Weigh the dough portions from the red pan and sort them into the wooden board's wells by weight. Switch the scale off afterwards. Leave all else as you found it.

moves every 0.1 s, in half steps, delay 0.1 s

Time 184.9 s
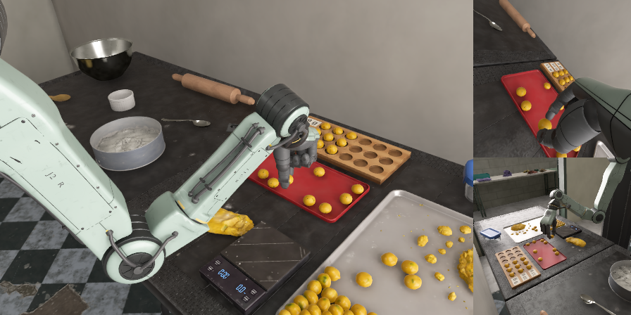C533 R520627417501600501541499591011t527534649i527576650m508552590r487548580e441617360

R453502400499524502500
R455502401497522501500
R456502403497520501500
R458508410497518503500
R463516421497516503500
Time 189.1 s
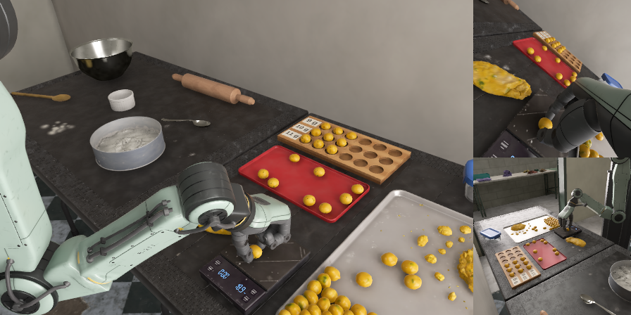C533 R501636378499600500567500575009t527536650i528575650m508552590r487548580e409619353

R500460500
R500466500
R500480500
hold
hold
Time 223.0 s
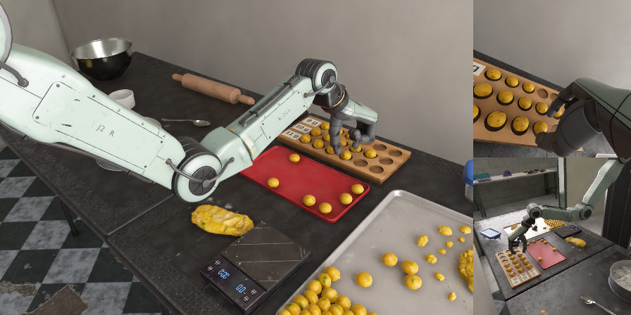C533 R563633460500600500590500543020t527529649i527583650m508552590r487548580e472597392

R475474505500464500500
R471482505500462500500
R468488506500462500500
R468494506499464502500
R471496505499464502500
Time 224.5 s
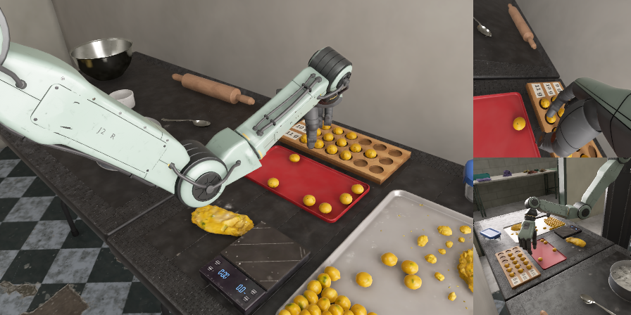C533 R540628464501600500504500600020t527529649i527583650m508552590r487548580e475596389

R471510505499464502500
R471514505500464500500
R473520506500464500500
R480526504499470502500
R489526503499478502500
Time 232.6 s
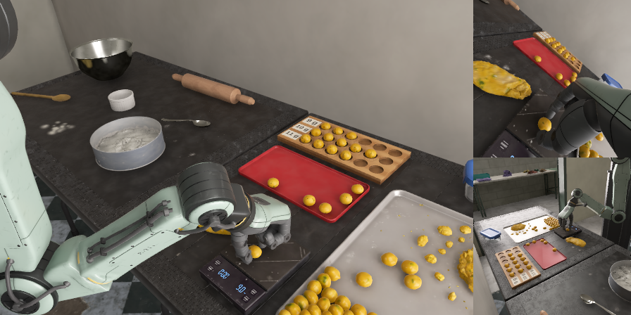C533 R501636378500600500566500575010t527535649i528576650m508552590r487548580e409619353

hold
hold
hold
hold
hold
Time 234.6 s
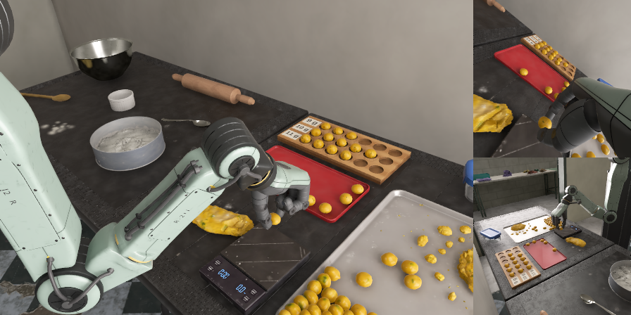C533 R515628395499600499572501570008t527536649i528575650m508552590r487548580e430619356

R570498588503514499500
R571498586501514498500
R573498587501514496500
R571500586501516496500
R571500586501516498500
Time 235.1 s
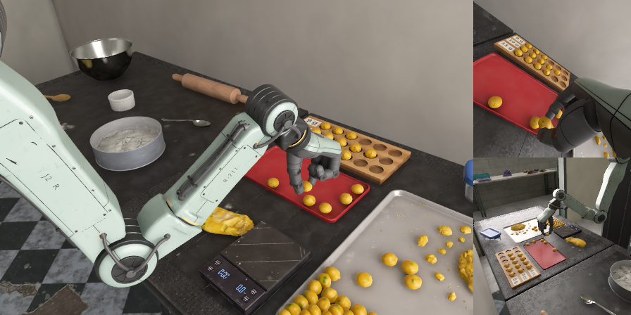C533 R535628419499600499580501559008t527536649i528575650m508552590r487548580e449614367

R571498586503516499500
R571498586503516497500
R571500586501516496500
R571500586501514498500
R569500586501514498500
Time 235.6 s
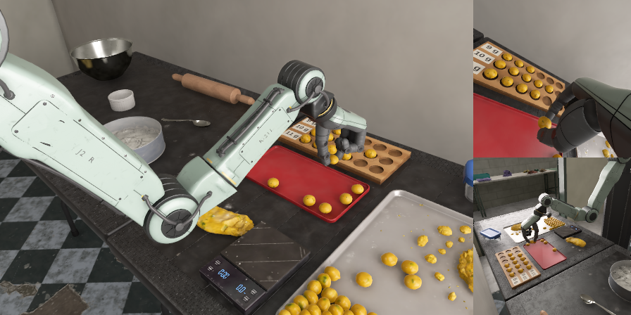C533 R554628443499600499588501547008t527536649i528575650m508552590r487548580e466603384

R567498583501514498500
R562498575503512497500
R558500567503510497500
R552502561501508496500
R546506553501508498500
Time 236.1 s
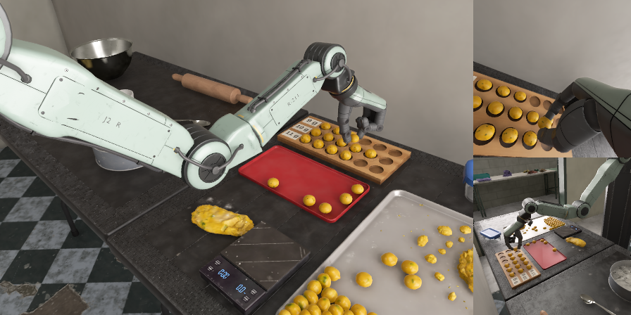C533 R571628464499600500593501537008t527536649i528575650m508552590r487548580e480587399

R538512544501506498500
R535516541501506498500
R527530532
R520542521503504499500
R510542508
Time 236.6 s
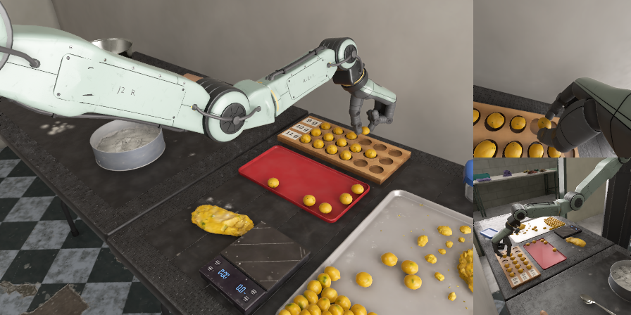C533 R580634476499600499595501532008t527536649i528575650m508552590r487548580e488572408

R504530499
R501516496
R503504499501500498500
hold
hold
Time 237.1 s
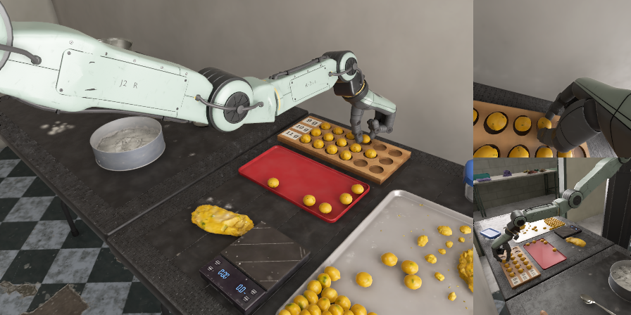C533 R581639476500600500595500531008t527536649i528575650m508552590r487548580e488571408

Rt500493500i499509500
hold
Ri500507500
hold
hold
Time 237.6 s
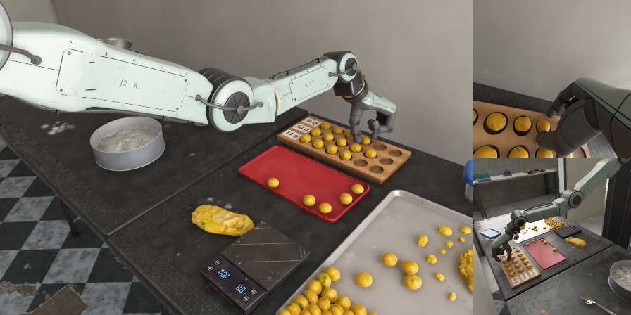C533 R581639476500600500595500531019t527530649i527583650m508552590r487548580e488571408

hold
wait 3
R498484499
R499466497
R492462485
R487466470500498500500
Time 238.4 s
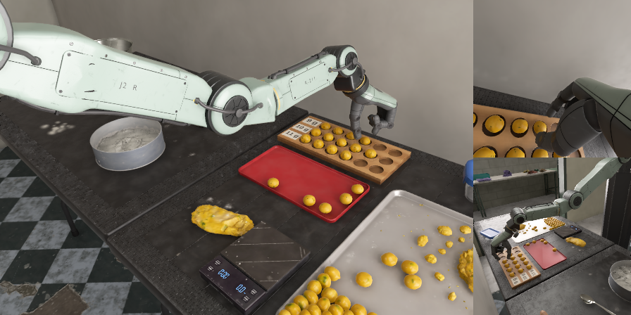C533 R581633475500600500595500531019t527529649i527583650m508552590r487548580e486574407

R483468461501496498500
R478476451501496498500
R469490439500496500500
R466496430500496500500
R464498419501494498500
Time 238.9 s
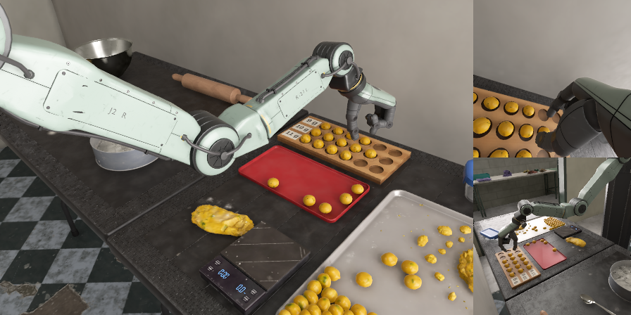C533 R574628460502600501594498535019t527529649i527583650m508552590r487548580e478591395

R460500411501492498500
R456502403501492498500
R455502401501492498500
R455504401500492500500
R456506403500492500500
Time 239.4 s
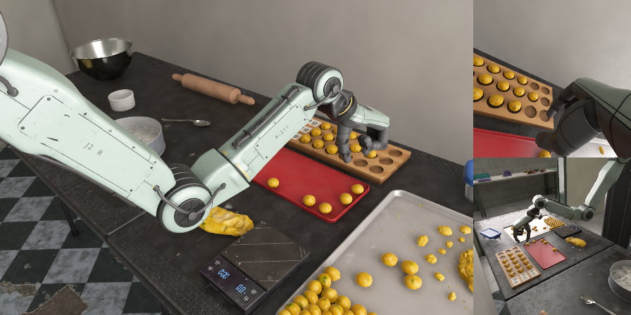C533 R562628434505600503591494541019t527529649i527583650m508552590r487548580e464606377

R460516415500494500500
R468526431498496499500
R481530456
R490530478
R496520492500498500500
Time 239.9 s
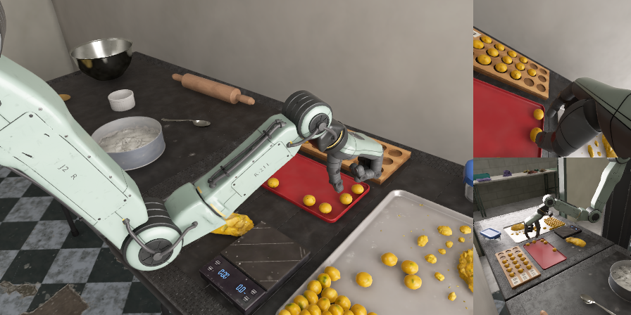C533 R555634418506600503589493544019t527529649i527583650m508552590r487548580e454613367

R500508500
hold
R500500500
hold
R501514498500494500500
R501528498500488500500
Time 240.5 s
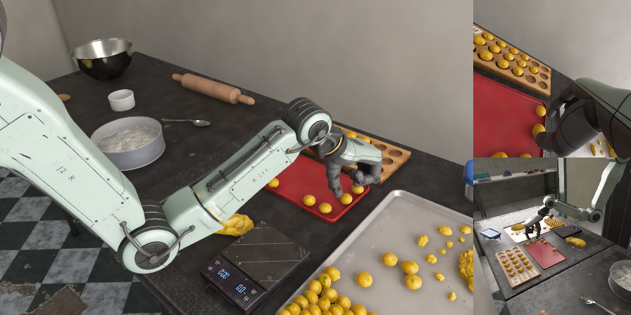C533 R555635418507600503589493546019t527529649i527583650m508552590r487548580e453613367

R501532498500490500500
R501528498
R500516500
hold
R500500500
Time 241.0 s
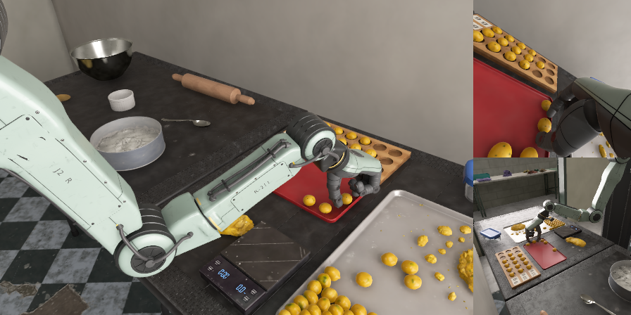C533 R555642418506600503586493551019t527529649i527583650m508552590r487548580e452614366

hold
Rt501501500i500493500
Rt501511500i500491500
Rt502512500i500493500
hold
Rt500505499
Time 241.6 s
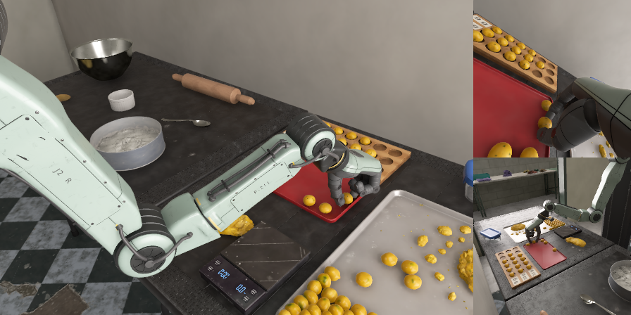C533 R555642418506600503586493551006t529539650i527576650m508552590r487548580e452614366

Rt498503499
hold
hold
Rt499502500
hold
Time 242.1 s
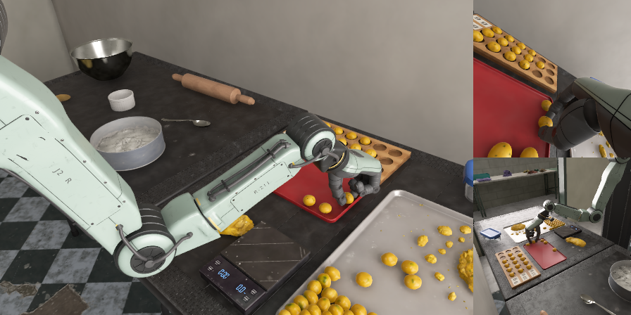C533 R555642418506600503586493551005t527540649i527576650m508552590r487548580e452614366

hold
hold
R499482502
R499464502
R500460500
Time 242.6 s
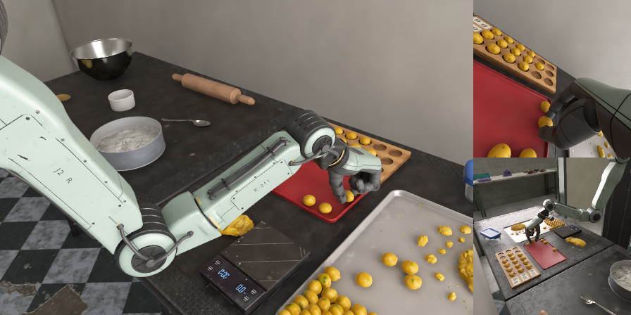C533 R555638418507600504586493551004t527541649i527576650m508552590r487548580e453613366

R500466500
R500480500
hold
hold
R493486496499498502500
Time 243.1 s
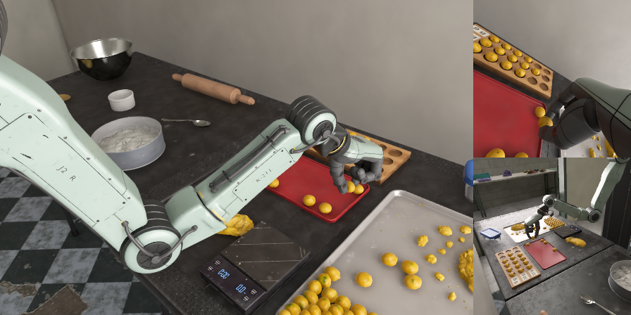C533 R555633418506600503586493551004t526541649i527576650m508552590r487548580e455613367

R483474486499496502500
R463474471499494502500
R443482456499492502500
R428488445499488502500
R419496440497486503500
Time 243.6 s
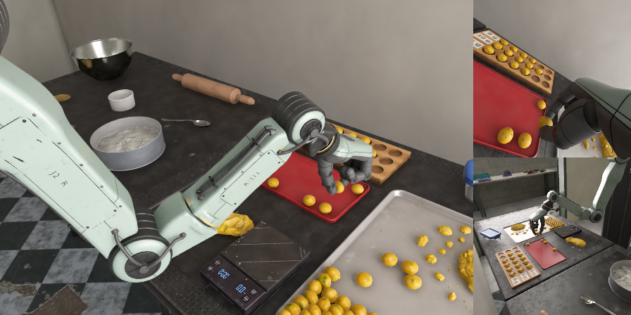C533 R543628409505600504582494557004t526541649i527576650m508552590r487548580e447615362

R416500437496484505500
R416502437496484505500
R417502437496484505500
R419502440496484505500
R424502443497486503500
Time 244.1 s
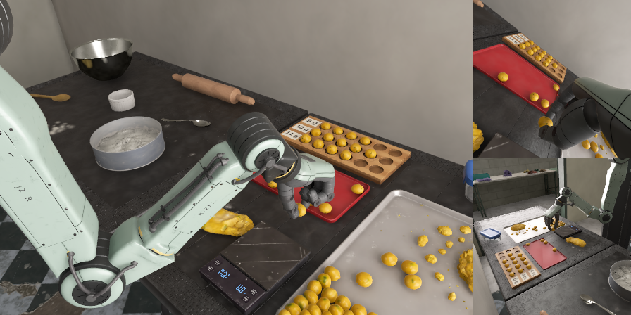C533 R520627392502600501573497568004t526541649i527576650m508552590r487548580e429619355

R431504448499488504500
R441510455498492506500
R451516463497494503500
R464524474497494503500
R478530484
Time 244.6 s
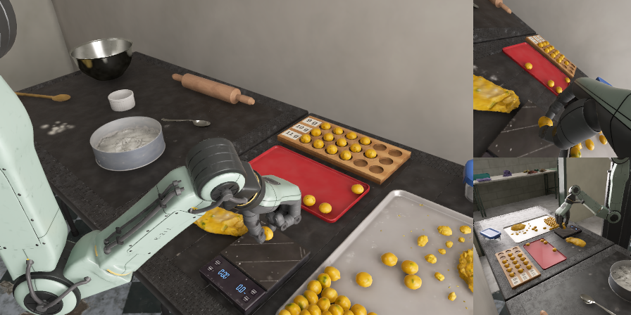C533 R505631381501600500567499574004t526541649i527576650m508552590r487548580e415619353

R490530492499498502500
R497524497
R500514500
hold
hold
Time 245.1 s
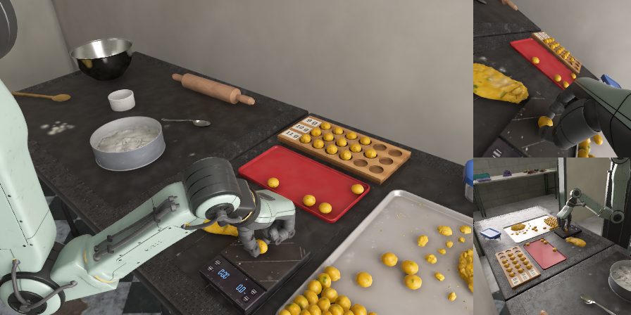C533 R503636380500600500567500575004t526541649i527576650m508552590r487548580e411619353

hold
Rt501484500i500508500
Rt501482500
Ri500509500
Ri500508500
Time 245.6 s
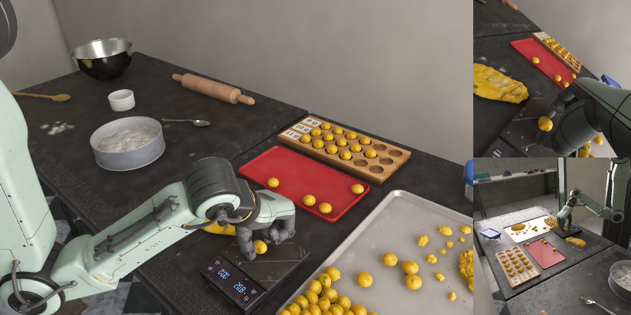C533 R503636380500600500567500575023t527525649i527584650m508552590r487548580e411619353

hold
hold
hold
hold
hold
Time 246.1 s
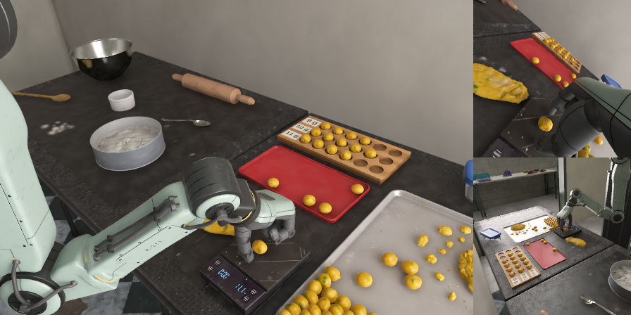C533 R503636380500600500567500575028t527523649i527589650m508552590r487548580e411619353

hold
R500492500
R500482500
R503476499
R506474496
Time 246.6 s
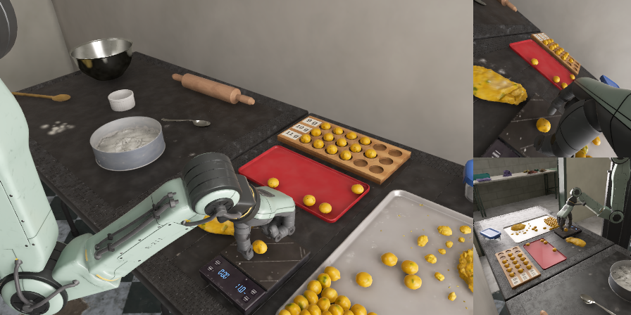C533 R503633379500600500567500575028t527523649i527589650m508552590r487548580e413619353

R512476489
R515482486
R512490489
hold
hold
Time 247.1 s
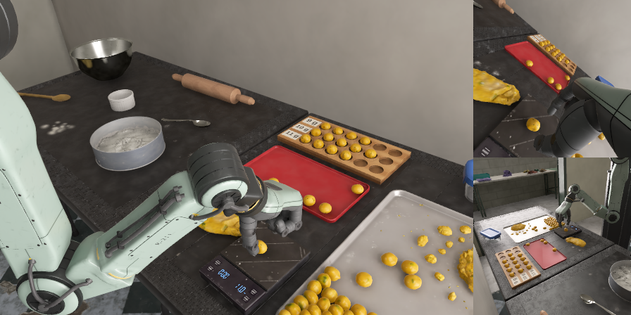C533 R506629377500600500567500575028t527523649i527589650m508552590r487548580e419619353

hold
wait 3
Rt500506500i500494500
hold
hold
hold
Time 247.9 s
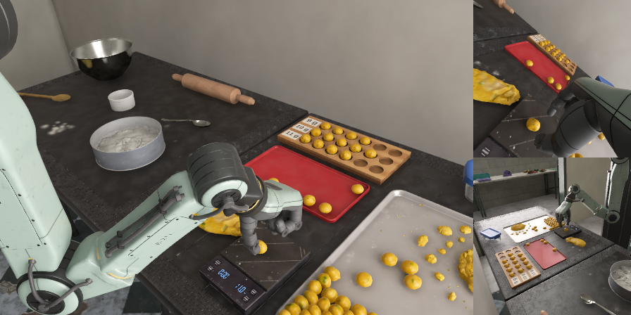C533 R506629377500600500567500575021t528528649i527584650m508552590r487548580e419619353

hold
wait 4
R495506509
R489514515
R489524515
R491532510
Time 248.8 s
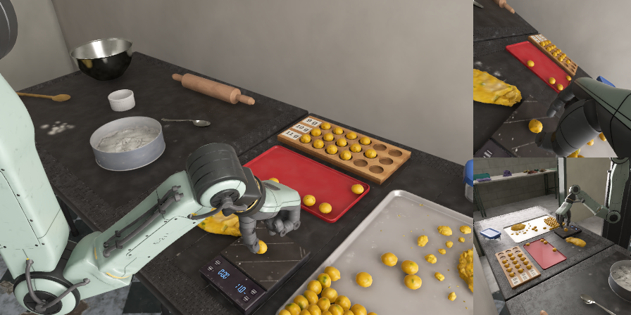C533 R505631379500600500567500575020t527529649i527583650m508552590r487548580e415619353

R496530505
R499522502
R500510500
hold
hold
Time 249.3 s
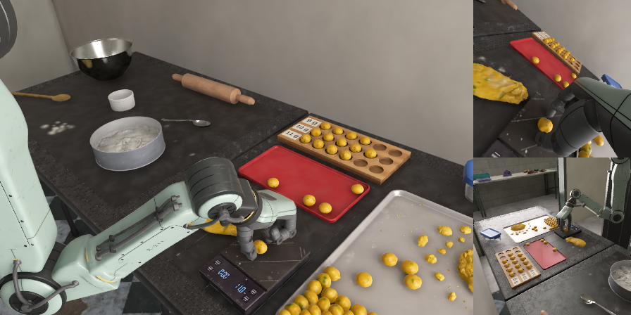C533 R504637380500600500567500575020t527529649i527583650m508552590r487548580e411619353

Rt500509500i500493500
Ri500491500
Ri500491500
hold
hold
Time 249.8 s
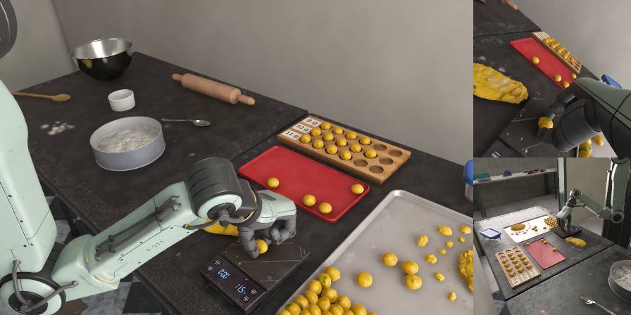C533 R504636380500600500567500575007t528537649i527574650m508552590r487548580e411619353

hold
hold
hold
hold
R500482500
